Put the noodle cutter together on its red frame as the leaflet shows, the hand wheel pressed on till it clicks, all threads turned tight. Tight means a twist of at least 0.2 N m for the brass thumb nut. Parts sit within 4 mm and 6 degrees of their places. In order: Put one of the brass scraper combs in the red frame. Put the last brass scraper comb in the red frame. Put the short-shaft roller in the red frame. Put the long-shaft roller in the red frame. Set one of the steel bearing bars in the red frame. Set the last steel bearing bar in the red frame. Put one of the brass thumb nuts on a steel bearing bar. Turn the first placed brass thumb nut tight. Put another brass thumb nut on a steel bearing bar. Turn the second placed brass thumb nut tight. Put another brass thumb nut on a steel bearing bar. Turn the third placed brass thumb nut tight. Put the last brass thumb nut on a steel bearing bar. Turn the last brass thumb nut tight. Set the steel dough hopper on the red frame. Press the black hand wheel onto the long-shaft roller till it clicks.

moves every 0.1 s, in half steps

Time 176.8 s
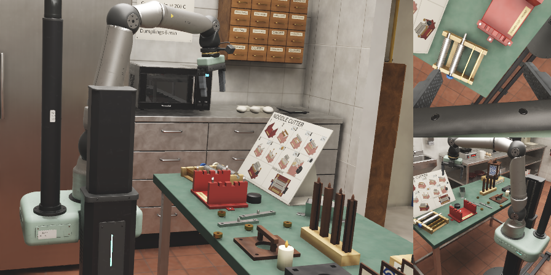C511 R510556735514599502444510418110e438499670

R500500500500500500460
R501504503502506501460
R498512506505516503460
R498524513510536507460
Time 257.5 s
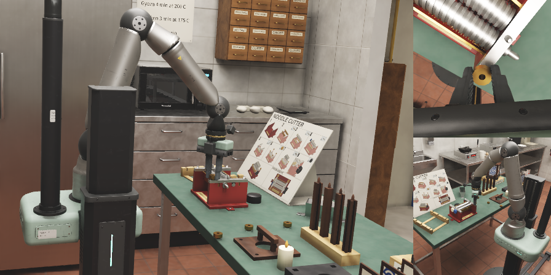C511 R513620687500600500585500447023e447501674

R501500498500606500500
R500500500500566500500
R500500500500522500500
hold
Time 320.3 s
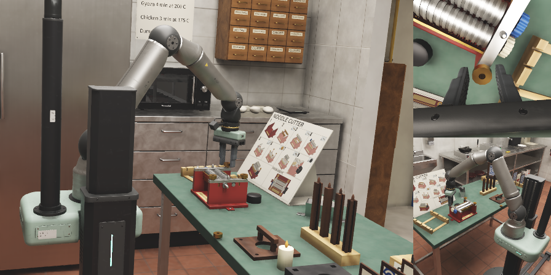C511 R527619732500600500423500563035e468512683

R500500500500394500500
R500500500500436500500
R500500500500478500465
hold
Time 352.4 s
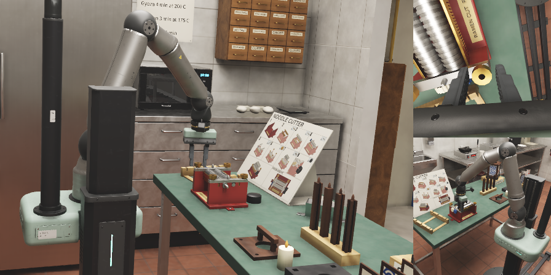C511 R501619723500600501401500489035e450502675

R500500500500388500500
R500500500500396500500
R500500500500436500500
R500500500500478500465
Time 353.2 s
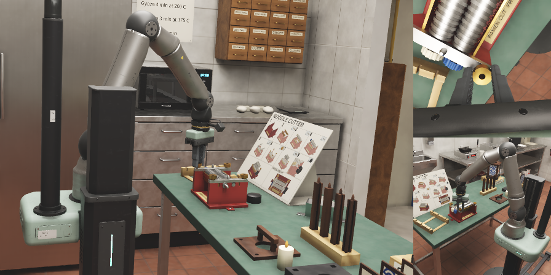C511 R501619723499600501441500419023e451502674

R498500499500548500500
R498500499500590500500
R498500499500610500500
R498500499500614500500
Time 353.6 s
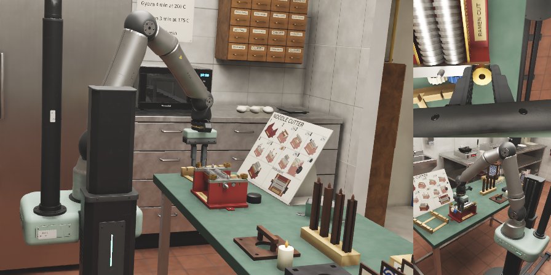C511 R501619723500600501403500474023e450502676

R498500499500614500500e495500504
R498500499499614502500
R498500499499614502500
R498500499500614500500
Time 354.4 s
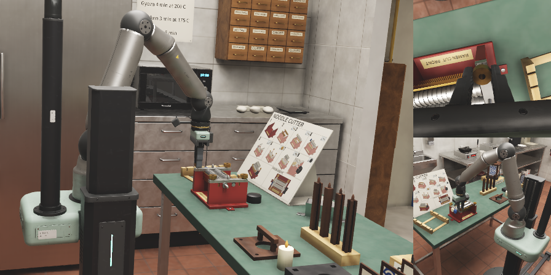C511 R501619723501600500490500600023e446502680

R498500499500612500500
R498500499500612500500
R498500499500614500500e497500505
R498500499502612501500
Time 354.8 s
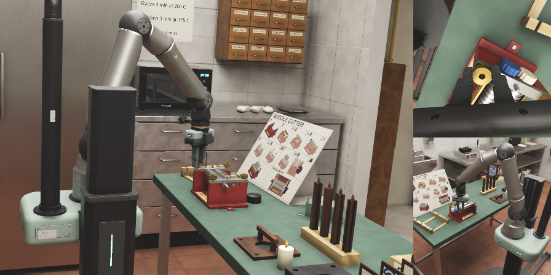C511 R501619723501600500570500572023e445502682

R498500499502612501500
R498500499500612500500
R498500499500612500500
R498500499500612500500
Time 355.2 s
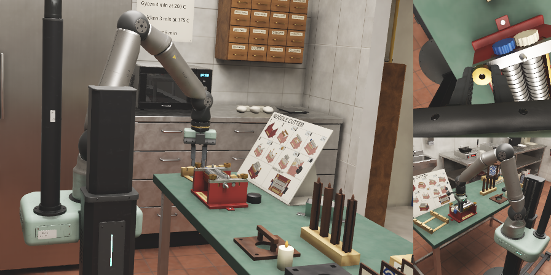C511 R501620723500600500600500494023e443503684

R498500499500612500500
R498500499500604500500
R498500499500566500500
hold
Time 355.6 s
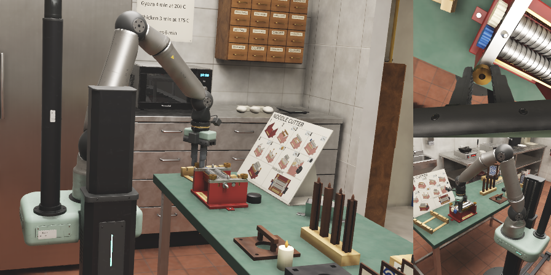C511 R501620723500600500578500437023e441503686

hold
hold
R498500499499452502512
R498500499499404502500
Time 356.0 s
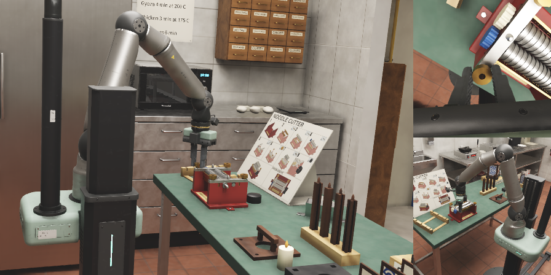C511 R501620723500600499586500449025e442503686

R498500499500388500500e514498480
R500498500502386501500
R503498499502386501500
R502500501500388500500
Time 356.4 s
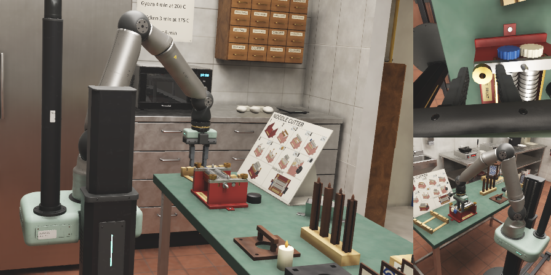C511 R501619723500600500595500533035e444502683

R500500500500388500500
R500500500500388500500
R500500500500388500500
R499500502500390500500
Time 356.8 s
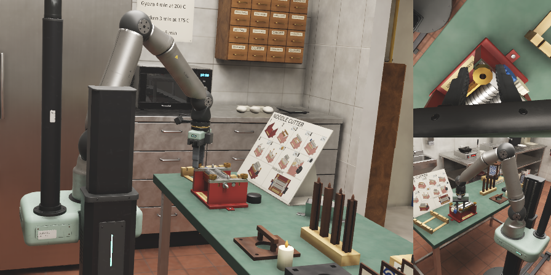C511 R501619723500600500527500596035e446502681

R500500500500388500500
R500500500500388500500
R500500500500388500500
R500500500498388499500
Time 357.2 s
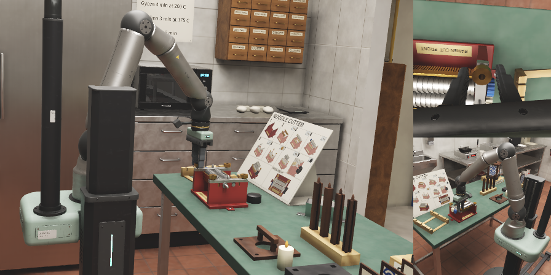C511 R501619723501600500444500583035e447502679

R500500500498388499500e512500486
R500500500500388500500
R501500498500390500500
R500500500500388500500
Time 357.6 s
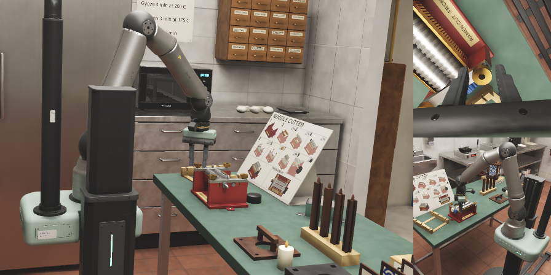C511 R501619723501600501401501511035e449502676

R500500500500388500500
R500500500500388500500
R499500502500388500500
R500500500500396500500
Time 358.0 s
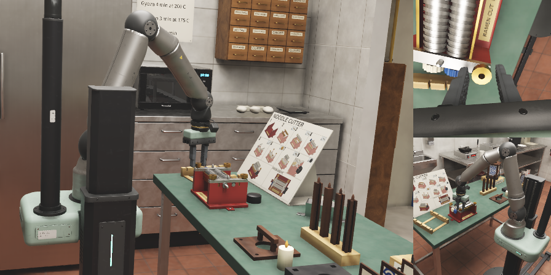C511 R500619723500600501426501432035e450502675

R500500500500436500500
R500500500500478500465
hold
hold
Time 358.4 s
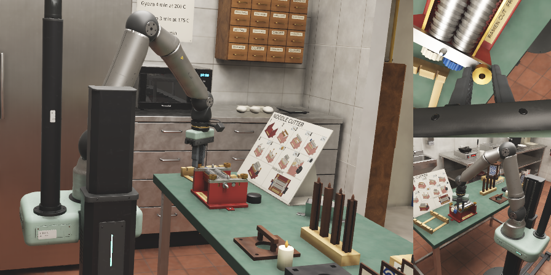C511 R501619723500600501441501420024e451502674

hold
R498500499500510500500
R500500500500550500500
R500500500500590500500
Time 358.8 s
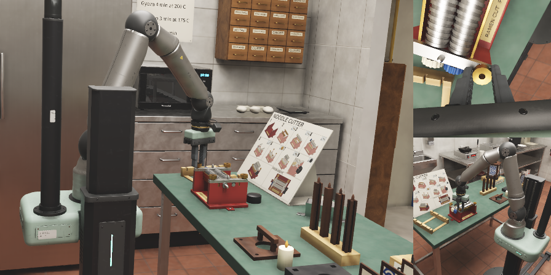C511 R501619723500600501422501438024e451502674

R498500499500608500500
R498500499500612500500
R498500499500612500500e497500505
R498500499500612500500
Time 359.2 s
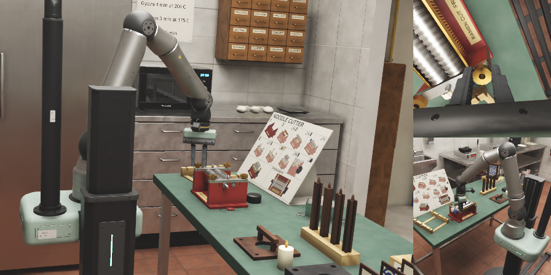C511 R501619723501600501402501519023e449502676

R500500500500612500500
R498500499499612502500
R498500499500612500500
R498500499500614500500
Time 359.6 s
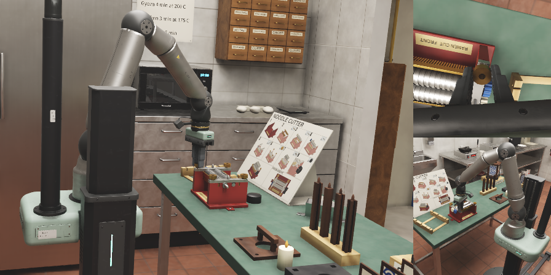C511 R501619723501600500451501587023e447502678

R498500499500614500500
R498500499500612500500
R498500499502612501500
R498500499502612501500
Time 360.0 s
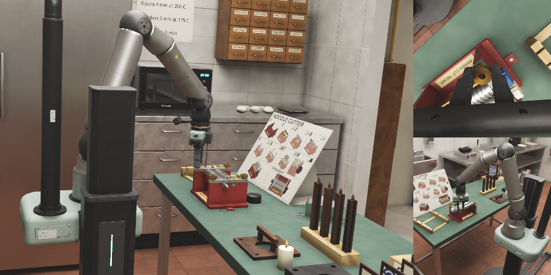C511 R501620723501600499524500597023e445502681

R498500499500612500500e498502506
R498500499500612500500
R498500499500612500500
R498500499500612500500
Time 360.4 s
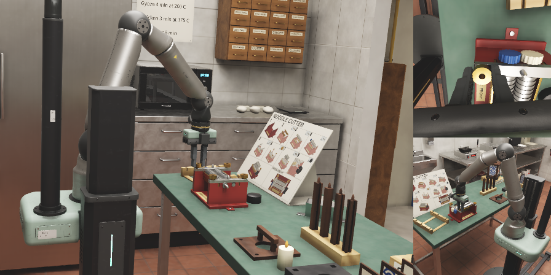C511 R501620723500600499589500545023e444502683

R498500499500612500500
R498500499500612500500
R498500499500612500500
R498500499500604500500
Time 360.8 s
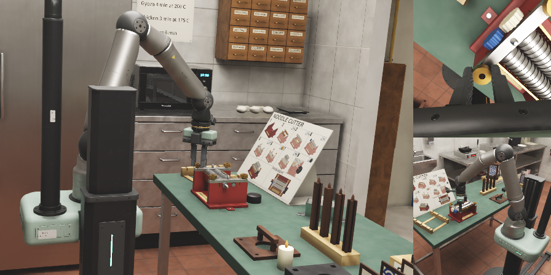C511 R501620723500600500588500452023e442503686

R498500499500564500500
R498500499500522500500
hold
hold
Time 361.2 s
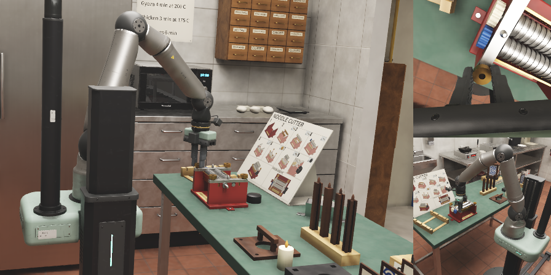C511 R501620723500600500577500436023e441503687

R498500499500450500512
R498500499500402500500e513498485
R498500499500386500500
R500500500500386500500
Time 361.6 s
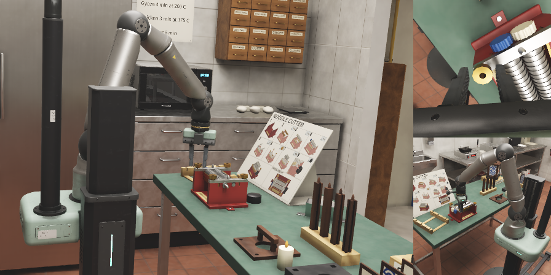C511 R500620723500600500600500501035e443503684

R500500500500386500500
R502500501502386501500
R502500501500386500500
R500500500500386500500
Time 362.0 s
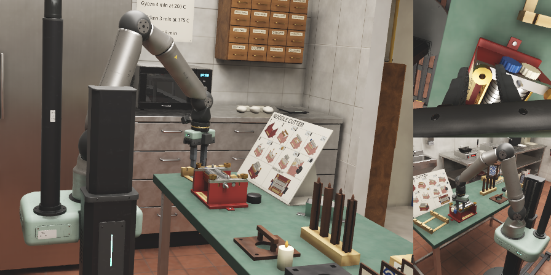C511 R501620723500600500571500570035e445502682

R498500499500386500500
R501500498500386500500
R500500500500386500500
R500500500500386500500e512500486
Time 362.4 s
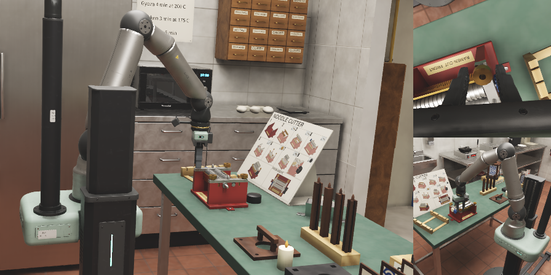C511 R500620723500600500491500600035e446502680

R500500500500386500500
R500500500500386500500
R500500500500386500500
R500500500500386500500
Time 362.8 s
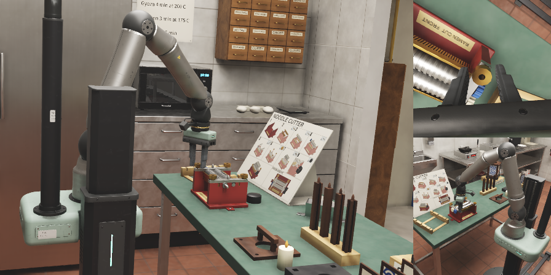C511 R501620723500600500412500548035e448502678

R500500500498386499500
R500500500498394499500
R500500500500434500500
R500500500500478500465
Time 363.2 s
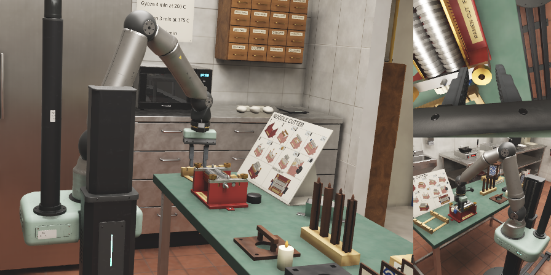C511 R501620723500600500401501487033e449502676

R500500500
hold
hold
R500500500500508500500
R500500500500550500500
